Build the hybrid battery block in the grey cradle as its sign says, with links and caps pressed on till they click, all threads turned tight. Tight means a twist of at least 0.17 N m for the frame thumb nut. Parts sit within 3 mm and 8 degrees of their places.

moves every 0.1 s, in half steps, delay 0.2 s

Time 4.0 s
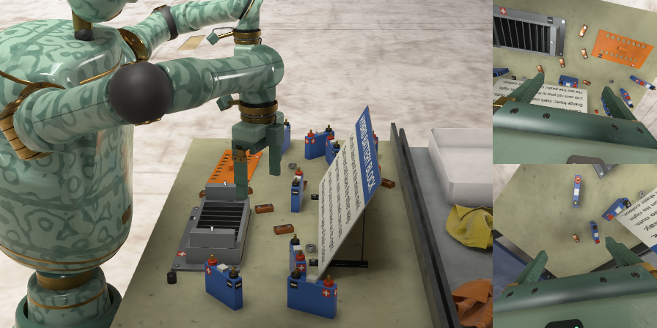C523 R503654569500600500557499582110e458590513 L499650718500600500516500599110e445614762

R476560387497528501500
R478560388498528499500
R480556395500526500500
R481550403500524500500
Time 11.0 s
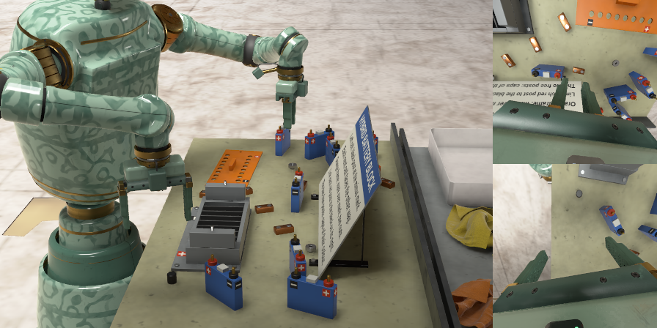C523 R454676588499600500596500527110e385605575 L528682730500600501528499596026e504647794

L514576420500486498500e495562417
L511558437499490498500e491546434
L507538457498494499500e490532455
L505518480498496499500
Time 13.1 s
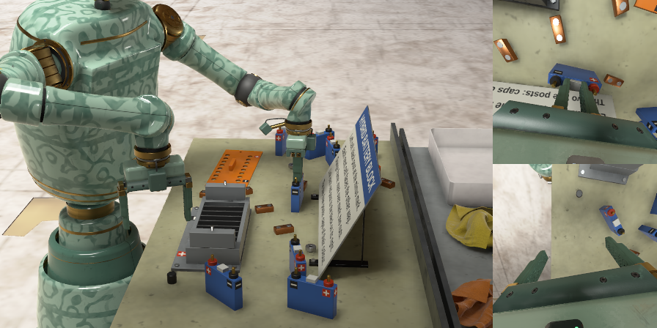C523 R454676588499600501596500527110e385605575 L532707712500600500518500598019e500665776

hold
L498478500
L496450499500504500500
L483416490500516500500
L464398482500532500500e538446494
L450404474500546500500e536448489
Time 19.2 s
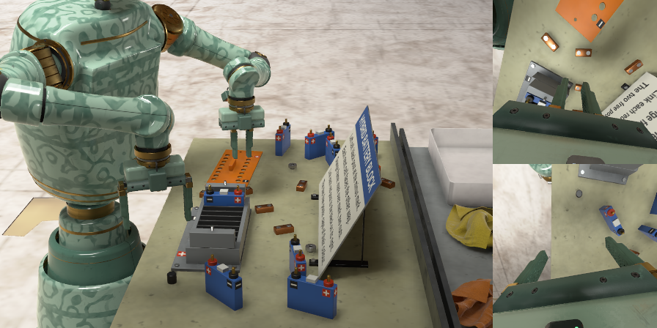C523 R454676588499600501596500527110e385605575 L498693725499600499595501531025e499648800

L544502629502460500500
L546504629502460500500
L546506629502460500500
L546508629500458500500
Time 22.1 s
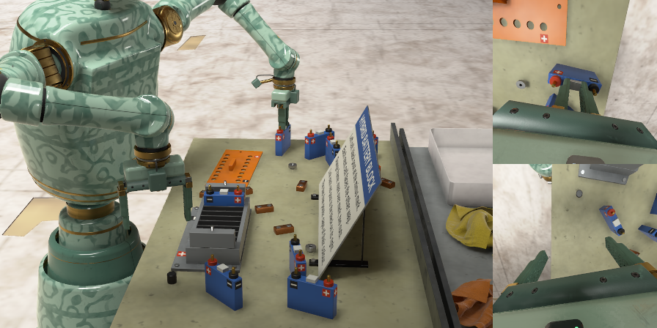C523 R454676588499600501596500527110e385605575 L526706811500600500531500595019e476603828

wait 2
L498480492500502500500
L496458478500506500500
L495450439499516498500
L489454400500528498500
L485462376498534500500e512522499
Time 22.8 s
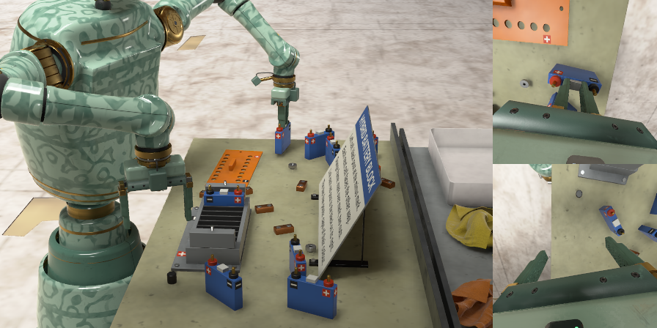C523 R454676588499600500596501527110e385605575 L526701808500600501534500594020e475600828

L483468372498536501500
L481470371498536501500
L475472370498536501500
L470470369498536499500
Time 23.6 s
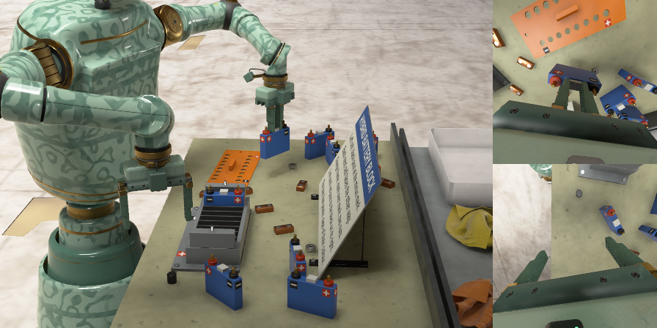C523 R454676588499600500596501527110e385605575 L517689756500600501575500566020e489631819

L455470375500538498500
L452470378500538500500
L449470381498536500500
L445470382498536501500
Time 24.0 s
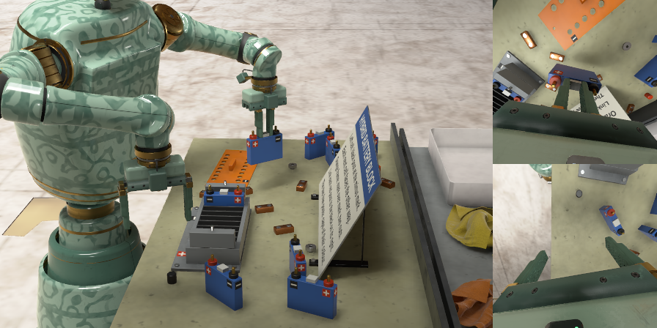C523 R454676588499600500596501527110e385605575 L508684729501600501590499543020e504645796

L443470383498536501500e543498361
L439470384500536500500e531496358
L436472387500536500500e520482361
L437480392498534501500e508474372
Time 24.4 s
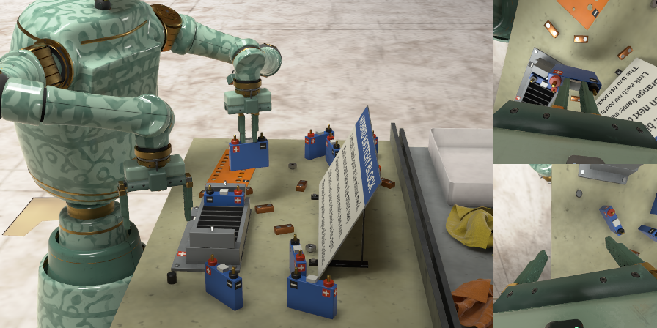C523 R454676588499600500596501527110e385605575 L497678704500600501598499518020e514644767

L442490403498530501500e494486388
L458510434498520501500
L479522466498510501500
L491520490
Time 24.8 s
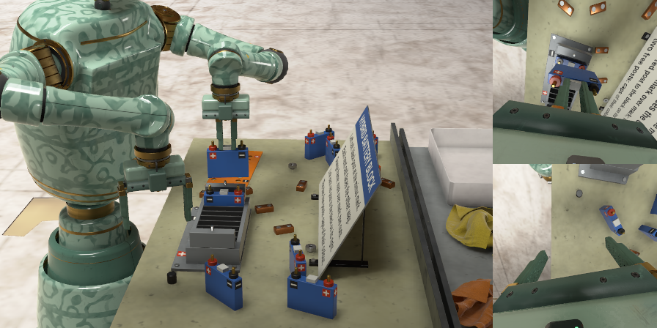C523 R454676588499600500596501527110e385605575 L485675682501600501600499494020e513642743

hold
hold
hold
L503516505500502502500
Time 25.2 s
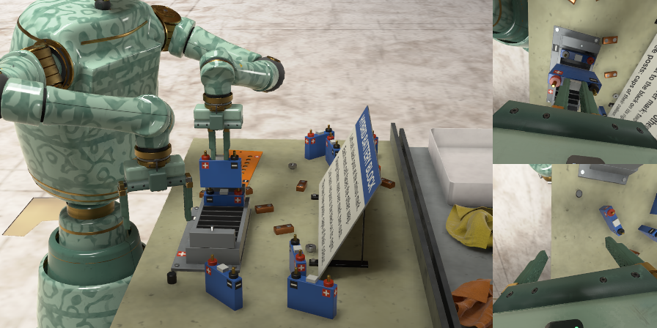C523 R454676588499600501596500527110e385605575 L483679680501600500600499492020e512645742

L508538508501502504500
L506556507
L501560504e471562516
L498552501
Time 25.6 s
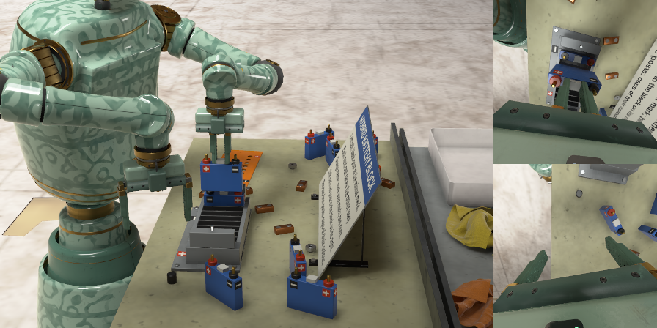C523 R454676588499600501596500527110e385605575 L484685681499600501600501491020e510651745

L498538500
L498534501
L498536501
L500540500
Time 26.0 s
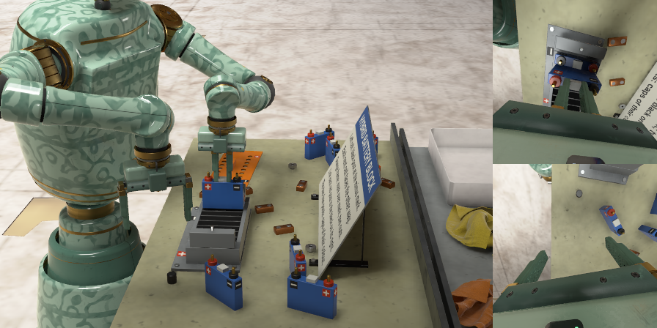C523 R454676588499600501596500527110e385605575 L484695681499600501600501491020e504661747

L500534500
L500526500
L500516502e483520506
L500508502e488514503
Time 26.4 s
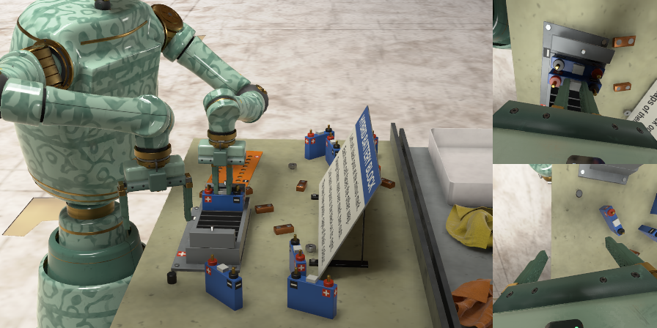C523 R454676588499600501596500527110e385605575 L484704681499600501600501491020e500667748

L500500500e496504501
hold
hold
L500496500
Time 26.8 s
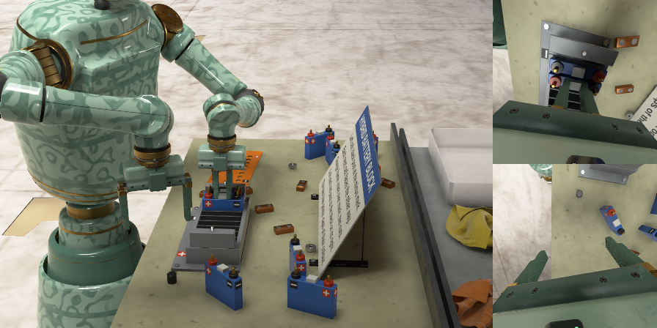C523 R454676588499600501596500527110e385605575 L484705681499600501600501491020e498668749

hold
hold
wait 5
L500496500500500500510
L500500500500500500506
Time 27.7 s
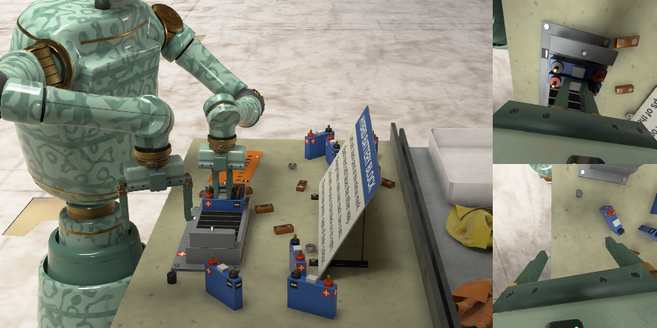C523 R454676588499600501596500527110e385605575 L484705681499600501600501491020e499668749

hold
L499486502
L501460504
L516442521500508500500
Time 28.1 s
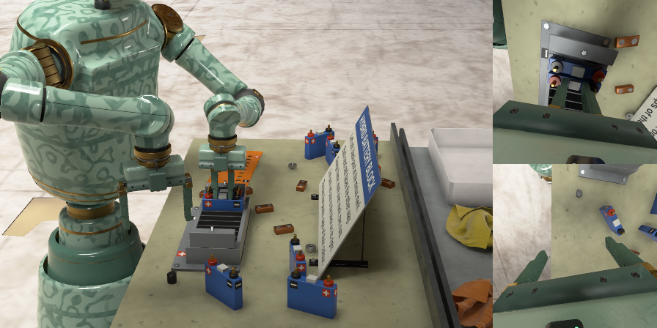C523 R454676588499600501596500527110e385605575 L484704681499600501600501491026e499667748

L540436550500518500500e541452545
L561450577500530500500e536456582
L576474596500538500500e521470606
L582496603500540500500e499492616
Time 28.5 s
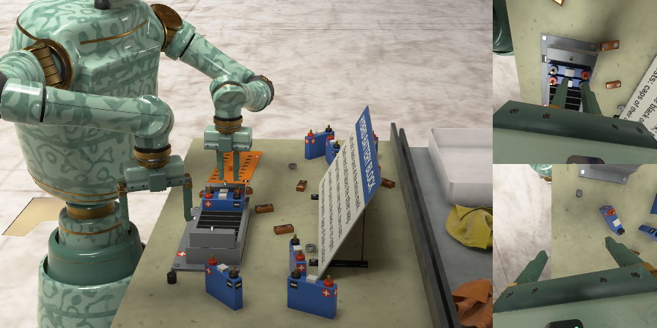C523 R454676588499600501596500527110e385605575 L492692690499600500598501479026e507658757

L585506604500540500500e480506613
L585510604500540500500e467510604
L585512606499542498500e460508595
L585514606499542498500e459508583
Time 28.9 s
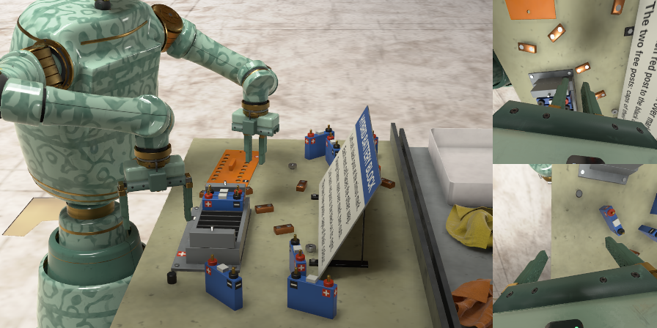C523 R454676588500600501596500527110e385605575 L509692711499600500588501452026e504658780

L585514606501540498500e458506571
L585514606501540498500e461506558
L585512606499540498500e464506546
L583514607500540500500e470508535
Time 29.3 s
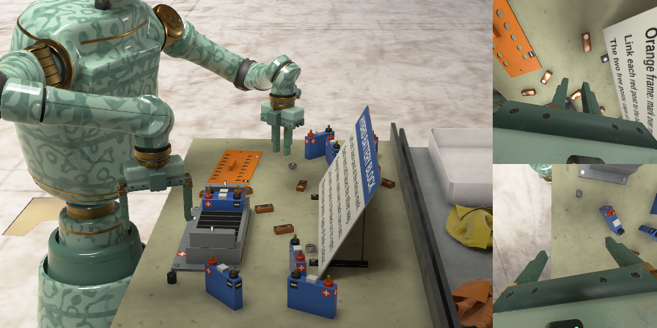C523 R454676588500600501596500527110e385605576 L526695733499600500570500428026e496659795

L586514608501542498500e476510521
L586514608501542498500e483512506
L583514607501540498500e492514494
L580512603501538498500e502512483
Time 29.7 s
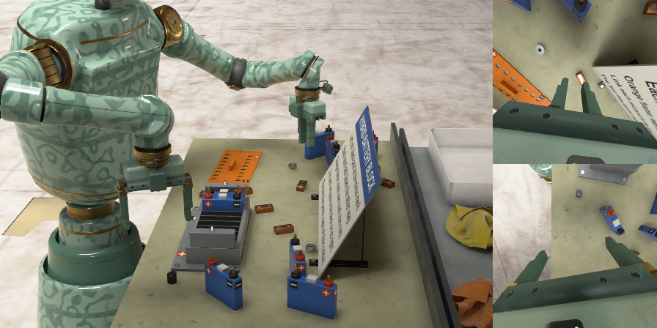C523 R454676588499600501596500527110e385605575 L544697755499600499546500411026e491661800

L576512596501538498500e510508477
L562510579501532498500e517502477
L542510557502522500500e514500482
L525506533502512500500
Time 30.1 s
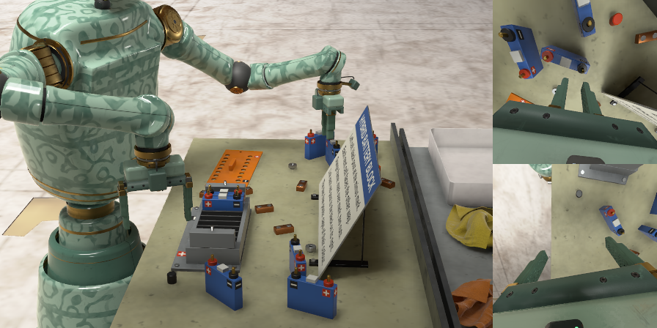C523 R454676588499600501596500527110e385605575 L559699774499600499521499402026e492662796

L510502514
hold
L499500502
hold
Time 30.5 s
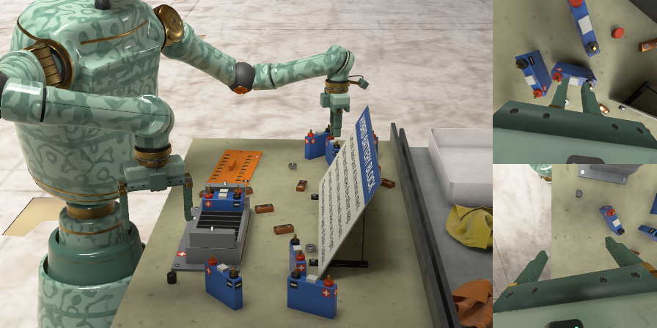C523 R454676588499600501596500527110e385605575 L562700778499600500516500401026e494662795

L498508500500502500500
L494520501500504498500
L492528502
L496528501
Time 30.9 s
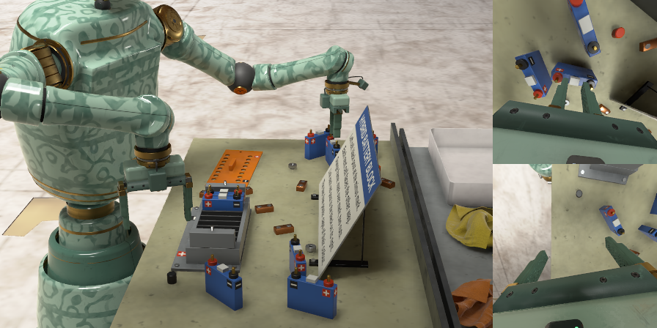C523 R454676588499600501596500527110e385605575 L562702778500600500514500401026e493663795

L498522500
L500512500
L500504500
hold
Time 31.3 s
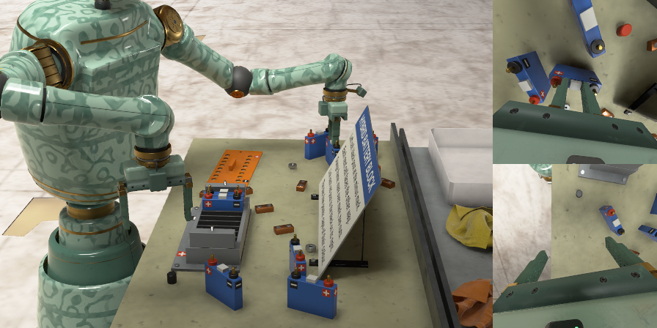C523 R454676588499600501596500527110e385605575 L561706778500600500514500401026e492665794

hold
L498500500500500500474
hold
hold
L500500500
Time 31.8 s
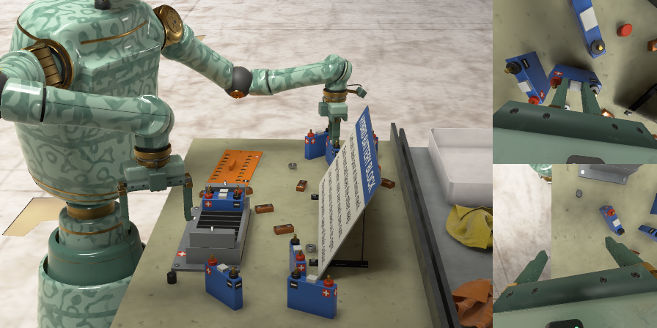C523 R454676588499600501596500527110e385605575 L561707778500600500514500401019e492665794

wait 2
L494478493500504500500
L484456479500510500500
L462446450500526500500
L437452417500540498500e493484529
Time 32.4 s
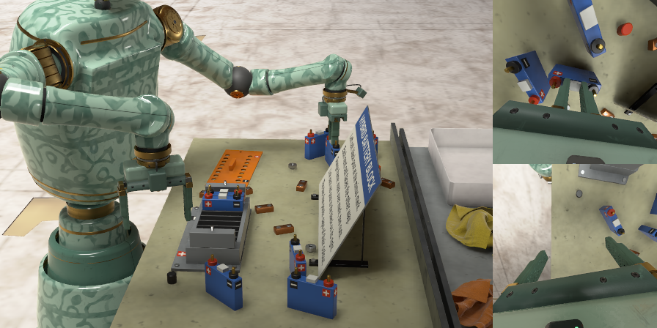C523 R454676588499600500596501527110e385605575 L561704777500600500512500401019e492664796

L422460398500550500500e495482528
L417466393498554501500e506480515
L416466390498556501500e518474506
L416466390498556501500
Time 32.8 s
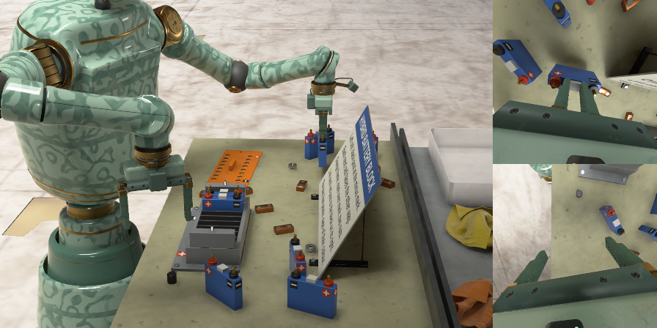C523 R454676588499600500596501527110e385605575 L548696760501600501483501401019e491661800

L416466390499556502500
L416466390499554502500e542478462
L416466390498556501500e547476449
L416466392498556501500e549476436
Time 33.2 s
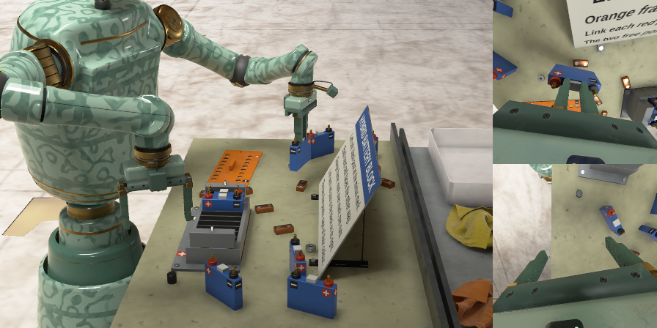C523 R454676588499600500596501527110e385605575 L531690737500600501446501416019e498656796

L414466390498556500500e552472422
L414466390498554501500e549472409
L414466390498554500500e545468395
L416466391500556500500e536470383
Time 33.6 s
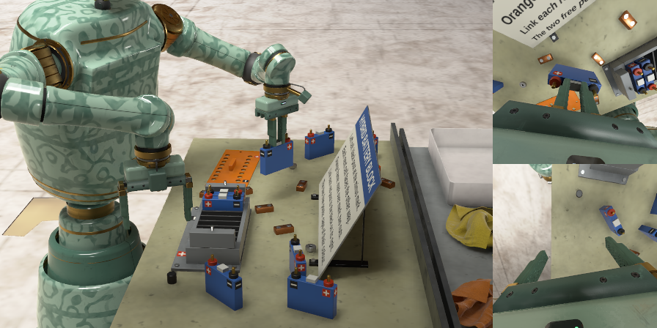C523 R454676588499600500596501527110e385605575 L514684715501600500418501443019e508651780

L416466391500556500500e528464377
L416466391498554500500e515466372
L419474395498552500500e499478374
L426486405498548500500e489482387
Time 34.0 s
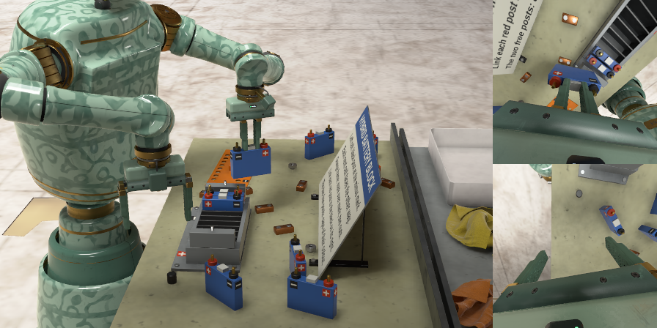C523 R454676588499600500596501527110e385605576 L497678692500600501402500478019e514644755

L446506433498534500500e484498423
L470520464498520500500
L486516487
hold
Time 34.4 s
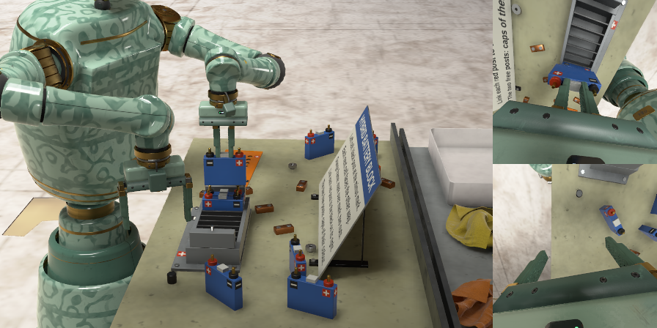C523 R454677588499600501596500527110e385605575 L485678675500600500400500507019e511644738

hold
hold
L498518500
L498542501
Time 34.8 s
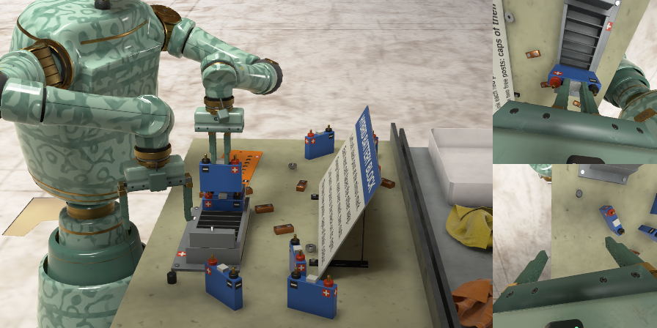C523 R454676588499600501596500527110e385605575 L484679674500600500400500509019e510645738

L498558501502502499500
L498560501
L498550501
L498538501
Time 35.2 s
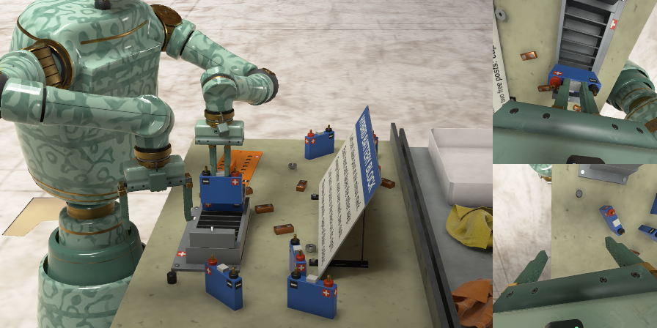C523 R454676588499600501596500527110e385605575 L484691674500600501400500510019e506654739

L500532500e477538508
L498536501e473540509
L500540500498500500500e474538511
L500534500
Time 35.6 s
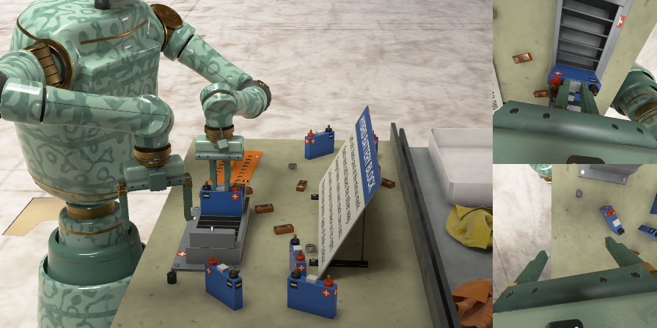C523 R454676588499600501596500527110e385605576 L484699674500600501400500510020e501663741

L500524500
L500516500
L500506500
hold
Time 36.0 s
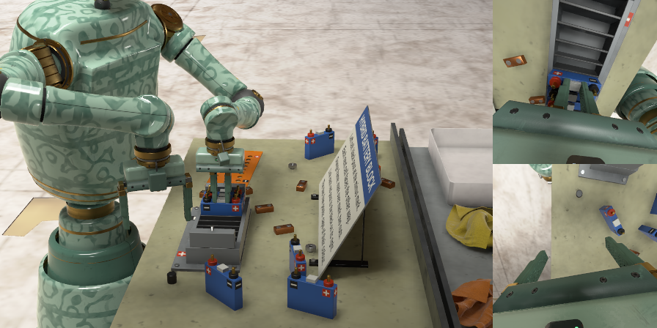C523 R454676588499600501596500527110e385605575 L484705674500600500400500510020e498667742

hold
L500498500
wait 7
L500500500500500500510
L500500500500500500506
hold
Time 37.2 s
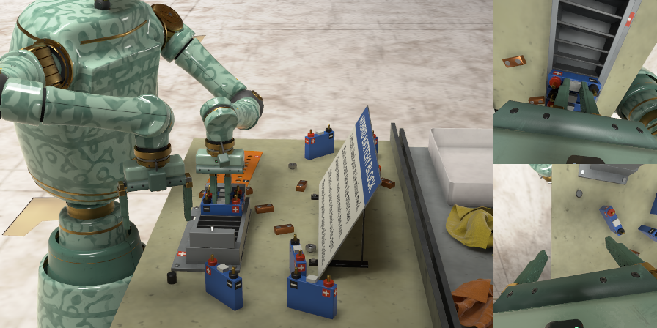C523 R454676588499600501596500527110e385605575 L484705674500600500400500510020e498667742

hold
L499494502
L499472502
L504450507500494500500
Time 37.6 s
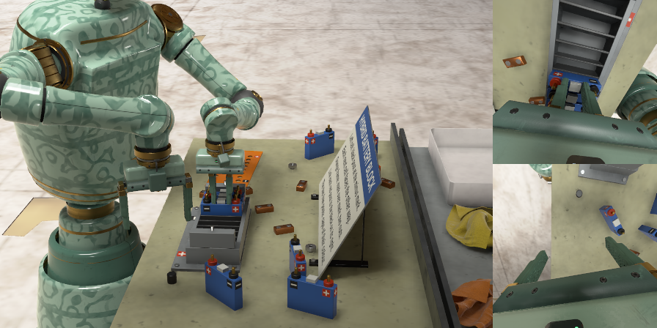C523 R454676588499600501596500527110e385605575 L484705674500600500400500509026e498667742

L518438528500474500500
L528440553500454500500
L536456567501442502500
L539476571501440502500
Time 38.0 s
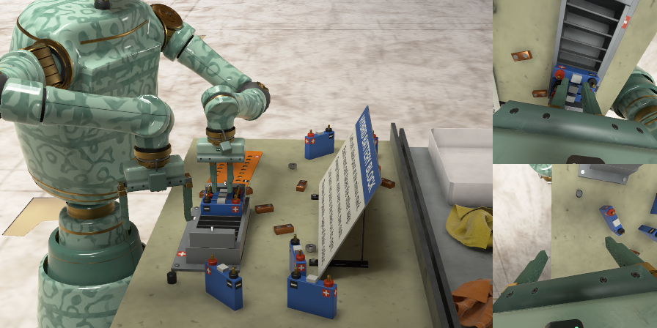C523 R454676588499600501596500527110e385605575 L486695678501600500400501497026e507657746

L539490572502438501500e517478580
L539496572502438501500e508482580
L539498571502438501500e505482581
L539500571500438500500e500482581
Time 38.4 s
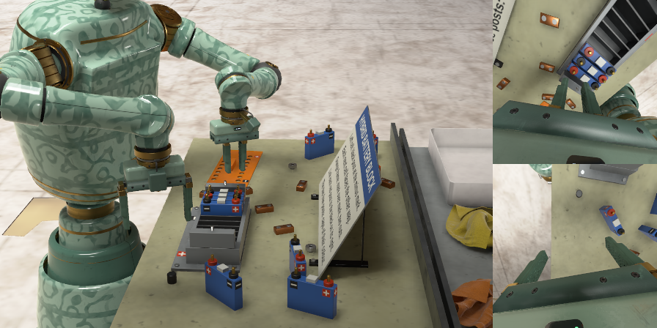C523 R454676588499600501596500527110e385605576 L494690692500600500411500455026e511651763

L539502571500438500500e494482580
L539502571502438499500e489480579
L541502570502438500500
L541502570502438501500
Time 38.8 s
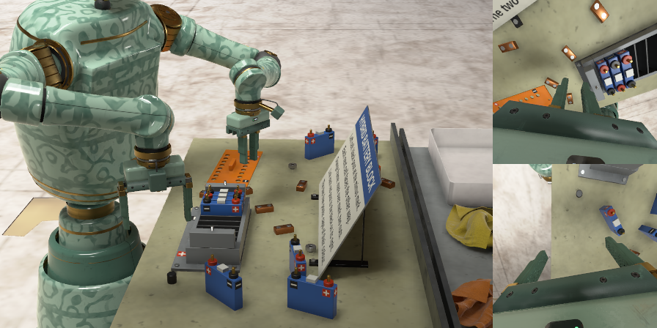C523 R454676588499600501596500527110e385605576 L502691707500600499440499420026e510647780

L539504571501440502500
L541502570500440500500
L539502571502440499500
L538502569502438500500
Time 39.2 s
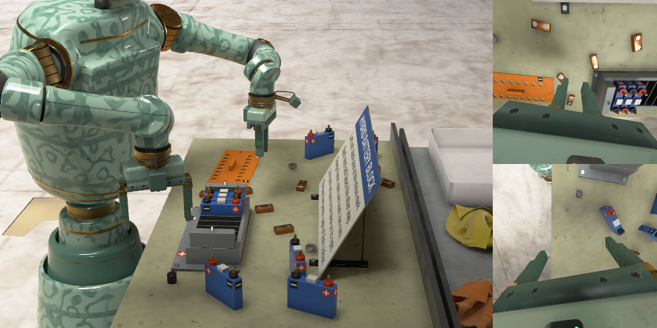C523 R454676588499600501596500527110e385605576 L511691722499600499480499402026e505642796

L538502569502438500500
L539502571500438500500
L541502570500438500500
L539502571500438500500
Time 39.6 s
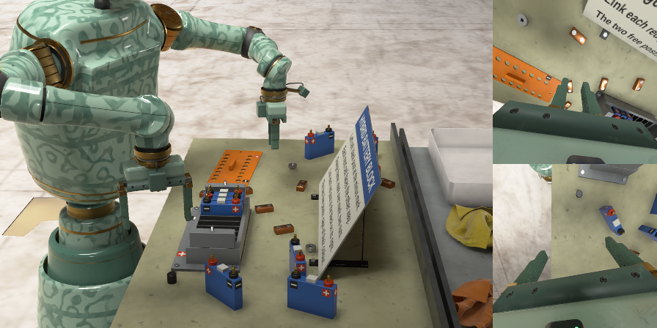C523 R454676588499600501596500527110e385605576 L519692737500600500525500403026e499635808

L539502571502440500500
L539502571502440499500
L541502570500438500500
L541502570500438500500
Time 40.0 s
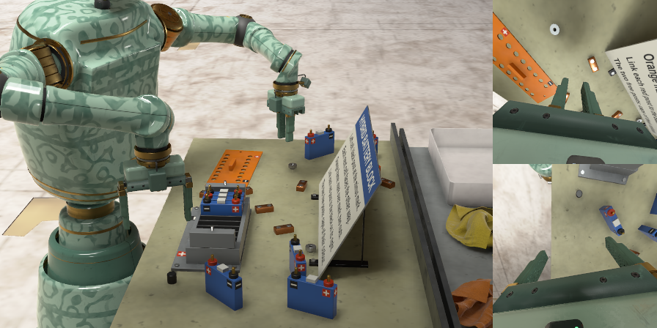C523 R454676588499600501596500527110e385605576 L527692752500600500565500424026e493629816

L539502571502438501500
L539502571502438501500
L539502571500438500500
L539502571500440500500
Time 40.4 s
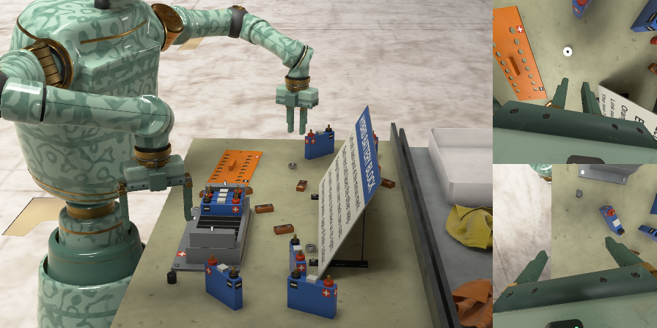C523 R454676588499600501596500527110e385605576 L535693766499600500592500461026e489624820

L539500571502440499500
L540502568502440500500
L541504570502438500500
L538506569502438499500
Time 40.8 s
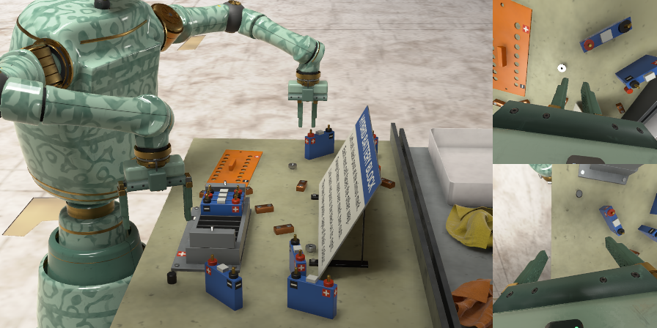C523 R454676588499600501596500527110e385605576 L544693781500600500600501504026e487622822

L535510565502442499500
L531518558502450499500
L523528542500464500500
L514532523500480498500
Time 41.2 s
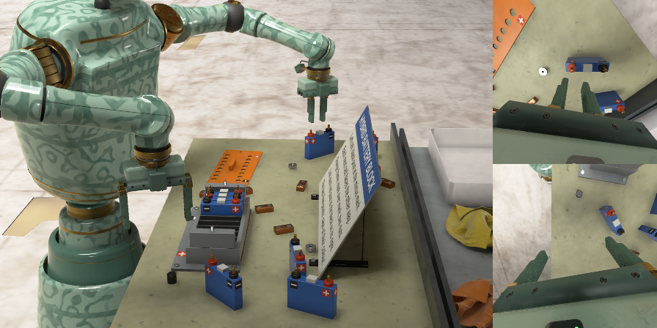C523 R454676588499600501596500527110e385605576 L552695795499600500589501546026e488623822

L504520509501492498500
hold
hold
hold
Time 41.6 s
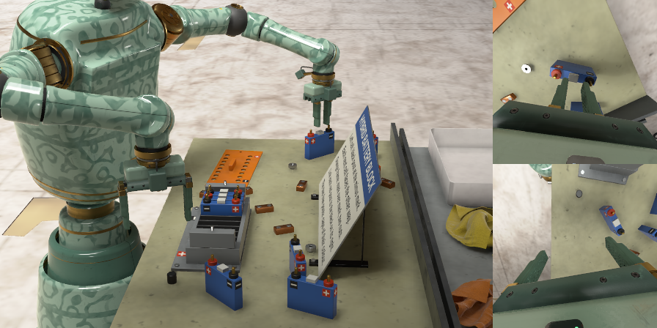C523 R454676588499600501596500527110e385605576 L554700800500600500582500558026e489625821

L496512499
L491524498
L491530498
L496526499
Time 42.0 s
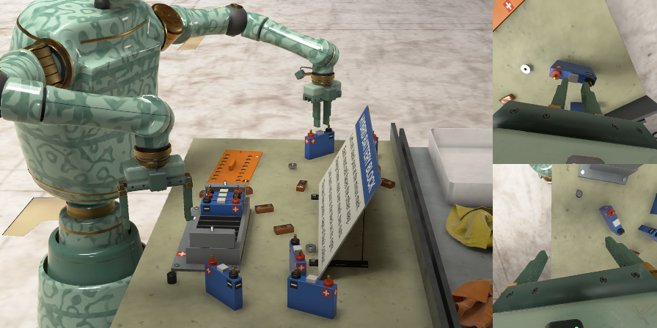C523 R454676588499600501596500527110e385605576 L554702800500600500582500558026e488625821

L500516500
L500508500
hold
hold
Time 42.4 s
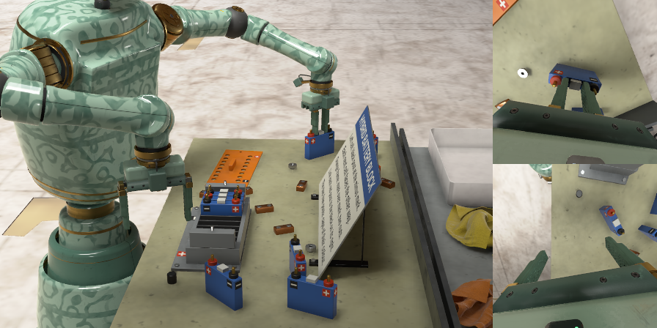C523 R454676588499600501596500527110e385605576 L553706799500600500582500557026e489627820

L498500500500500502474
hold
L500502500
hold
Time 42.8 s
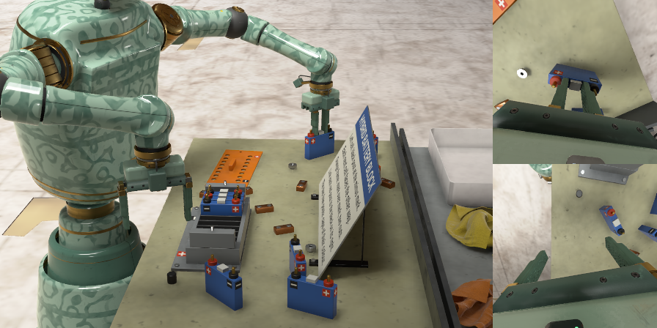C523 R454676588499600501596500527110e385605576 L553706799500600500582500557019e489627820

hold
hold
L499480494
L493458481498504500500
L484448444498508499500
